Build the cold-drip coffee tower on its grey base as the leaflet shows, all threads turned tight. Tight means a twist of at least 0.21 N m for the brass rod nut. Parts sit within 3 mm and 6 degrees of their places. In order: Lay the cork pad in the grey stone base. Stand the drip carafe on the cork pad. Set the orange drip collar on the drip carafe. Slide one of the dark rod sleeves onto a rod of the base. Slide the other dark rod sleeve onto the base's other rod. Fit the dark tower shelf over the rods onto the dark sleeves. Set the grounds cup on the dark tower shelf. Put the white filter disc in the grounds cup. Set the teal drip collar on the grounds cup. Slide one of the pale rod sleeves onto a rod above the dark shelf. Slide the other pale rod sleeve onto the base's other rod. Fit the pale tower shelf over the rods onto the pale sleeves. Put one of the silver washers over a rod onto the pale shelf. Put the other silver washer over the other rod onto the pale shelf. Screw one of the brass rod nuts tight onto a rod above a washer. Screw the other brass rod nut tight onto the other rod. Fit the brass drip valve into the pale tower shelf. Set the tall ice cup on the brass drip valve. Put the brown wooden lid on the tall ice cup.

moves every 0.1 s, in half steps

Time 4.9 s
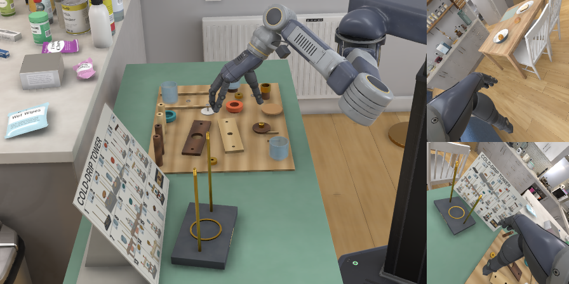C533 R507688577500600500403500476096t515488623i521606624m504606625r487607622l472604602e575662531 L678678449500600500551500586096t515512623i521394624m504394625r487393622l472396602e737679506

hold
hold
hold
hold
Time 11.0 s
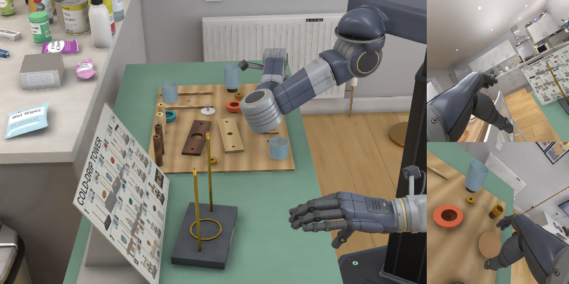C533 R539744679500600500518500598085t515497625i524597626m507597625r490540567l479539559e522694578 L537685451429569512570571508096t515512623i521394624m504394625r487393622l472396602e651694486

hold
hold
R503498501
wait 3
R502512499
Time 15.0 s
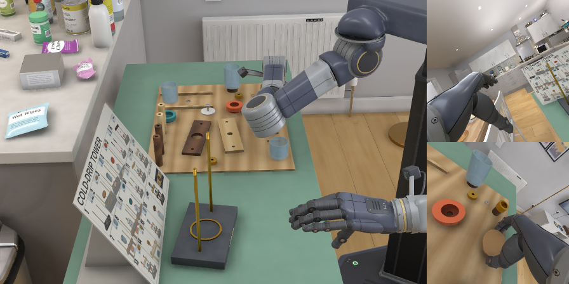C533 R539750679500600500518500598064t515505625i524583626m507584625r491541557l479540552e524697577 L537685451429569512570571509096t515512623i521394624m504394625r487393622l472396602e651694486

R503494501
R503484501
R504468501r500502499
R503454501e489474499
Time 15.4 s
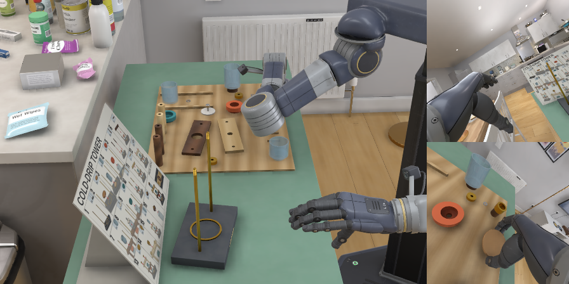C533 R539746679500600500518500598064t516505625i524583625m507584625r490542556l478541551e523696578 L537685451429569512570571509096t515512623i521394624m504394625r487393622l472396602e651694486

R503450501e487470500
R503462501e492478500
R503482501
hold
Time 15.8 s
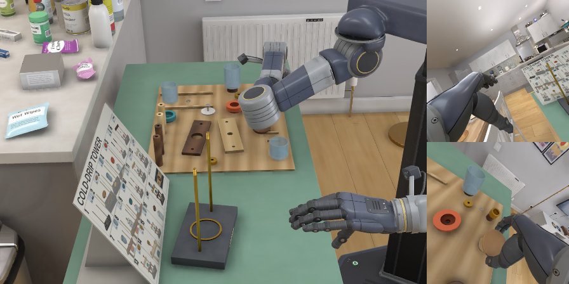C533 R539738679500600500518500598064t516505625i524583625m507584625r490543556l478541551e521691578 L537685451429569512570571509096t515512623i521394624m504394625r487393622l472396602e651694486

hold
R492496480500494500500
R480490456500486500500t500510500i499495500m500495499
R468486432500478500500t500509500i499496500
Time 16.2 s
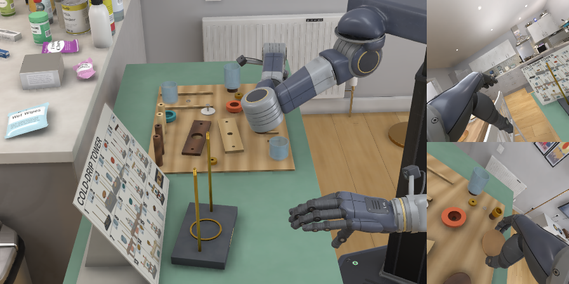C533 R537738675500600500513500599064t516505625i524583625m507584625r490543556l478541551e523691573 L537685451429569512570571508096t515512623i521394624m504394625r487393622l472396602e651694486

R461484416500474500500m500495500e552484406
R458484406500472500500t500509500i500496500m500496500e568482401
R460486406498472501500t500508500e576484407
R464488404498470501500r500500501e586484414
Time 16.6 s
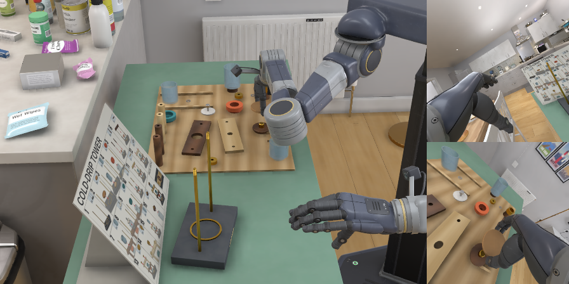C533 R527734655500600500492500600064t516504624i524584625m507584625r490543556l478541551e537688552 L537685451429569512570571509096t515512623i521394624m504394625r487393622l472396602e651695486

R466488404498470501500e593484423 L503498503
R470490403498470501500e601484429
R471492400498470501500e606488442
R475494399500470500500e611488453
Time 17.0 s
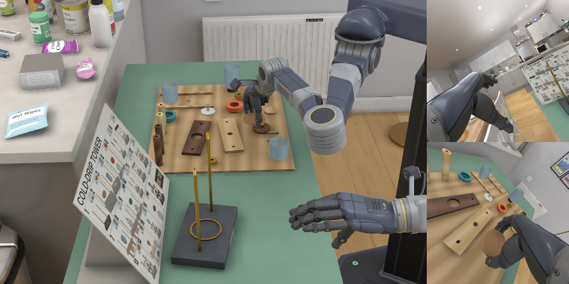C533 R520732633500600500470500595064t515504624i524583625m507584625r490543557l478541551e559685537 L537685451429569512570571509096t515512623i521394624m504394625r487393622l472396602e652695486

R477494398500470500500l500500501e609490466
R479496400498472501500e602490477
R483498398498472501500r500499500e600492486
R484500396498470501500e596494493
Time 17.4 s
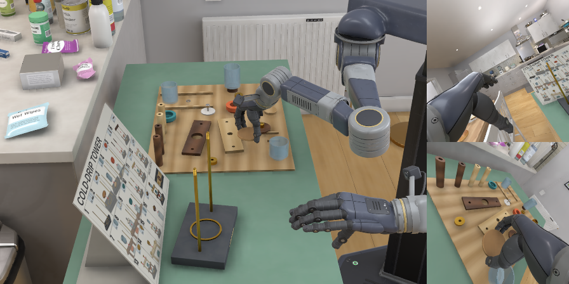C533 R515732610500600500449500586064t515504624i524583625m507584625r490543557l478541552e583683531 L538685451429569512570571509096t515512623i521394624m504394625r487393622l472396602e652695486

R486500395499470498500e587494498
R491502396499470498500
R493504397498470501500
R498506398498472501500
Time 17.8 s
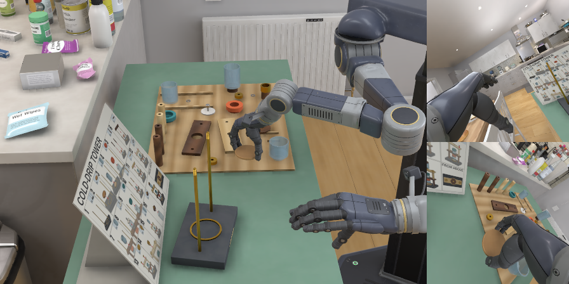C533 R513732586500600500431500572064t515504624i524583625m507584625r490542557l478541552e601683532 L538685451429569512570571509096t515512623i521394624m504394625r487393622l472396602e652695486

R500506398498472501500e557500514
R499506396500470500500e548496512
R501506395500470500500
R501506397498472501500
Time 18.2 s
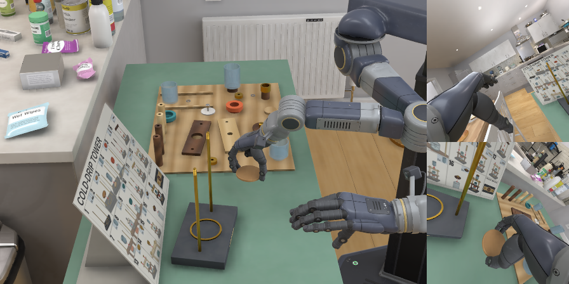C533 R513734563500600501417500555064t515504624i524583625m507584625r490542557l478541552e612683535 L538685451429569512570571509096t515512623i521394624m504394625r487393622l472396602e652695486

R500508398497472499500e519502507
R500508398499472498500e511496503
R499506396498470501500e505500503
R493506397498468501500e497502499
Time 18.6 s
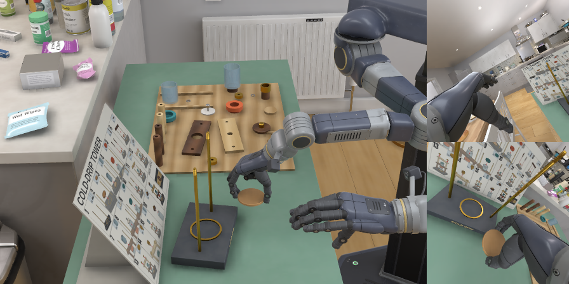C533 R512736540500600500407500536064t515504624i524583625m507584625r490542557l478541552e616684537 L538685451429569512570571509096t515512623i521394624m504394625r487393622l472396602e652695486

R483510405498468501500e481504493
R462512430498478501500e455502485
R439514458500488500500e435504480
R425514488e423502480
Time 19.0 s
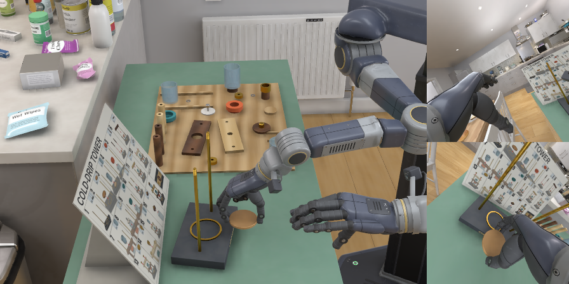C533 R504738523500600501402500519064t515504624i524583625m507584625r490542557l478541552e607684534 L538685451429569512570571509096t515512623i521394624m504394625r487393622l472396602e652695486

R421512508498498501500e422502485
R428512516e430504490
R438512517e437504494
R455512512
